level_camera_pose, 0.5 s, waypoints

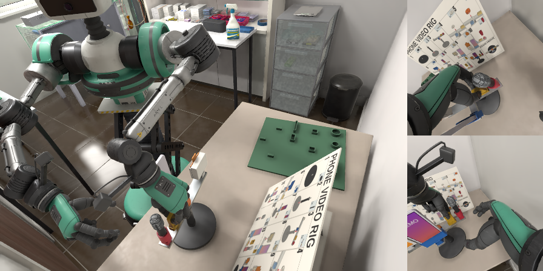R -291 509 281, 72 64 26, 33 1 -94, 72, tips 14 3 124, 24 90 126, 6 91 125, -10 40 66, -21 39 60. L -148 534 293, -17 98 11, -90 -20 39, 8, tips 15 -35 125, 23 -57 125, 6 -58 125, -10 -43 56, -22 -42 51. Base. Camera 721, -8 68 73, 99 12 0
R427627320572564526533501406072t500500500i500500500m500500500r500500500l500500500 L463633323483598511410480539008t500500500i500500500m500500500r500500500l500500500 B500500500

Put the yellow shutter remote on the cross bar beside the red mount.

Rl501500499 L463634323483598511410480539000t501487496i499507498m500505497l501501501
